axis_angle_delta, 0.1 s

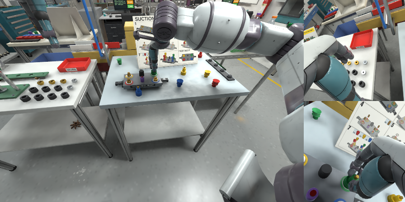R 670 -406 76, 0 1 -100, 83 -56 0, 7, tips 20 44 153, 33 72 154, 9 72 154. L 768 -44 265, 0 0 -100, -100 0 0, 119, tips 22 14 152, 30 -130 154, 6 -130 154. Base. Camera 241 -50 373, 55 -44 -71, -62 -78 0

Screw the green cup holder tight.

right position: 0.0 0.0 0.0; rotation: -0.08 0.02 -1.00 14.5; gripper: 0.0; thumb: 0.3 1.9 -0.7; index: -0.1 -0.9 -0.3; middle: 0.0 -0.9 -0.4
left position: 0.0 -0.1 0.0
base: 0.0 0.0 0.0
